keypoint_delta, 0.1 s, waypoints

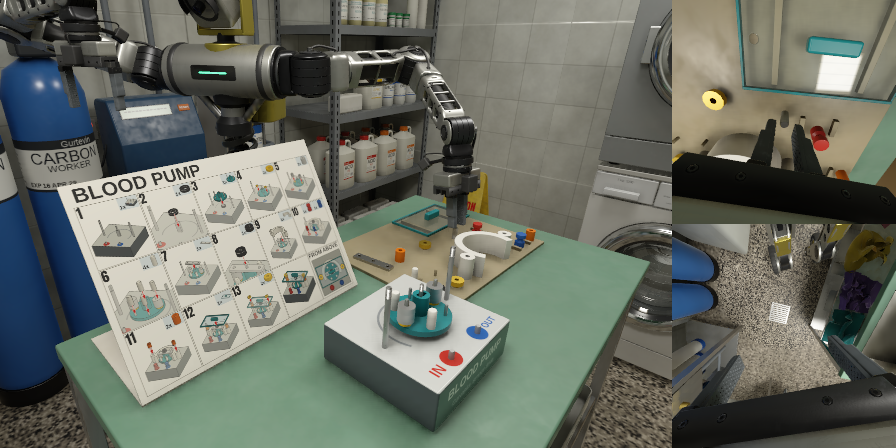R -505 126 918, 0 100 0, 96 0 -29, 110. L 289 387 913, 8 99 -12, 81 0 59, 22. Base. Camera 440, 0 40 92, 100 -1 0

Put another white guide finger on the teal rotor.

R500499500 L498515500500500502500500502 B500500500
